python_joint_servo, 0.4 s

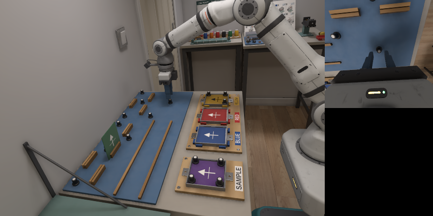R joints 22 35 81 0 63 -19, 626 -230 57, 1 -1 -100, -5 -100 1, 32. Torso joints 415. Base. Camera 403 676 506, 25 -84 -48, -97 -21 -13
arm.servo_j([0.385, 0.611, 1.420, -0.005, 1.099, -0.331])
arm.gripper.move(0.032)
torso.move(0.415)
base.move(0.000, 0.000, 0.000)

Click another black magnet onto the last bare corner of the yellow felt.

arm.servo_j([0.387, 0.624, 1.431, -0.004, 1.079, -0.333])
